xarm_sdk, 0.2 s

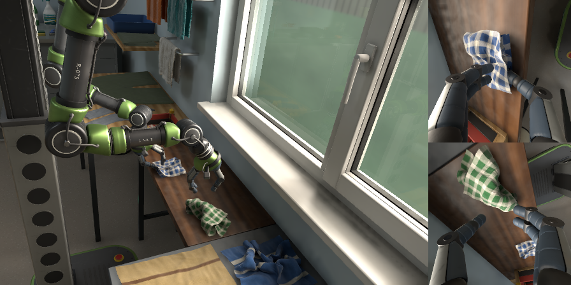R 394 -231 122, 3 8 -100, -94 34 0, 47, tips 0 -33 145, 12 32 146, -12 31 147. L 323 91 32, 57 -10 -82, -81 14 -57, 21, tips 0 18 146, 12 -19 147, -12 -21 146. Base. Camera -32 -1077 822, 41 78 -48, 91 -41 10
right.set_servo_cartesian([394.1, -231.4, 122.1, -180.0, 5.2, -109.6])
right.set_gripper_position(316)
right.move_thumb(0.0, -32.7, 145.5)
right.move_index(11.5, 31.5, 146.2)
right.move_middle(-11.5, 31.1, 146.5)
left.set_servo_cartesian([323.5, 91.4, 32.4, -144.9, 0.1, -99.8])
left.set_gripper_position(140)
left.move_thumb(0.0, 18.2, 145.6)
left.move_index(11.5, -18.5, 146.5)
left.move_middle(-11.5, -20.8, 146.3)
base.move(0.0, 0.0, 0.0)

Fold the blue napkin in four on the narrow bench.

right.set_servo_cartesian([394.2, -231.4, 122.0, -180.0, 5.2, -109.6])
right.set_gripper_position(317)
right.move_thumb(0.0, -32.8, 145.4)
right.move_index(11.5, 31.8, 146.7)
left.set_servo_cartesian([321.2, 94.5, 33.0, -144.9, 0.1, -99.8])
left.set_gripper_position(83)
left.move_thumb(0.0, 13.2, 145.5)
left.move_index(11.5, -13.5, 146.5)
left.move_middle(-11.5, -16.8, 146.3)
base.move(0.2, -0.1, 0.0)
